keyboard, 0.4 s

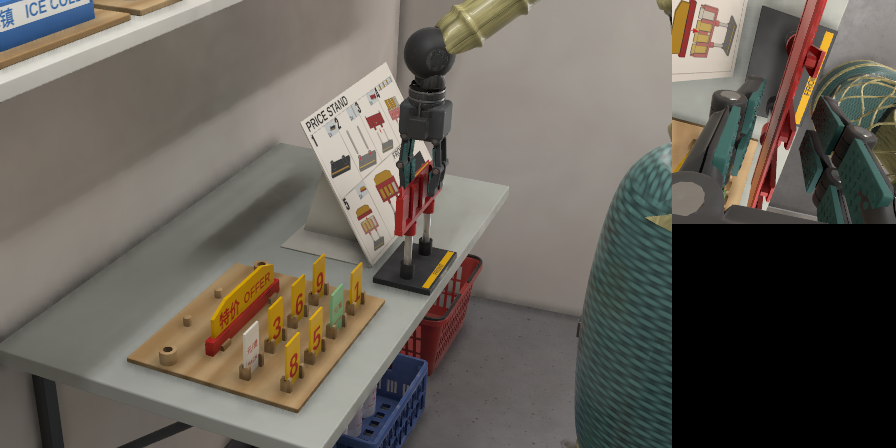R 165 681 1545, 0 100 0, 92 0 -40, 40. Base. Camera 866, 1 45 89, 100 -2 0

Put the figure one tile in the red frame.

> a14 r44 s7
